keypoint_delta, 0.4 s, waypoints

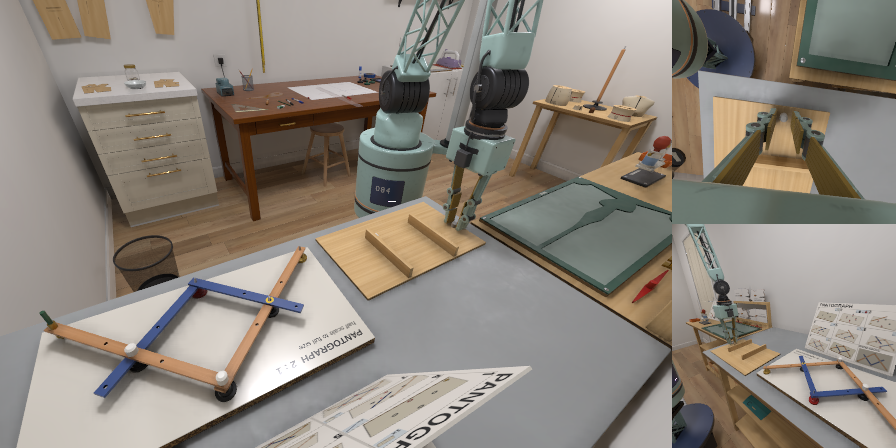R 352 475 709, 0 100 0, 52 0 -85, 30. Base. Camera 512, 2 58 81, 100 -3 0

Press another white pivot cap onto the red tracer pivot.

R500500500516501475484501525 B500500500
